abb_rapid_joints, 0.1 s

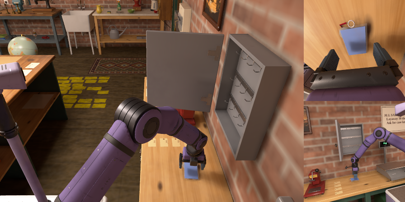R joints -47 50 -4 87 10 40 -48, 730 438 57, 0 9 -100, 100 -9 -1, 94. Camera 531 -262 889, 1 84 -55, 100 -1 0
MoveAbsJ [-46.8,50.0,-3.6,86.7,10.1,39.7,-47.5], vmax, fine, tool0;
g_MoveTo 94.0;

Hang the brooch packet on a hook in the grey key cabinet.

MoveAbsJ [-46.7,51.2,-3.4,86.1,10.1,39.1,-47.6], vmax, fine, tool0;
